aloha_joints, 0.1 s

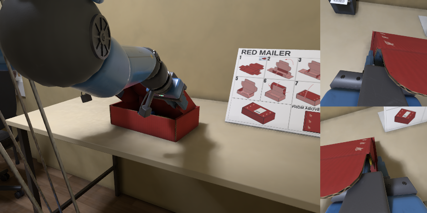R joints -22 -18 103 -28 -40 35, 473 -126 116, 77 0 -63, 2 -100 3, 24. L joints -21 -18 103 -26 -39 32, 475 131 116, 77 0 -63, -2 -100 -3, 6. Torso joints 794. Base. Camera -130 -459 325, 79 53 -30, 56 -83 0
[-0.366, -0.309, 1.794, -0.453, -0.687, 0.561, 0.07, -0.389, -0.308, 1.794, -0.481, -0.698, 0.604, 0.26, 0.794, 0.000, 0.000, 0.000]

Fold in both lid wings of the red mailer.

[-0.392, -0.357, 1.880, -0.452, -0.737, 0.567, 0.26, -0.412, -0.357, 1.883, -0.467, -0.748, 0.593, 0.26, 0.794, 0.000, 0.000, 0.000]
